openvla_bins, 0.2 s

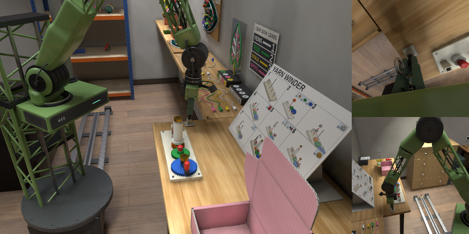R 57 -11 1119, -6 87 49, -9 48 -87, 9. Base. Camera 580, 0 -88 -48

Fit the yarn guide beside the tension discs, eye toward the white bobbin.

129 120 124 128 129 129 0 128 128 128
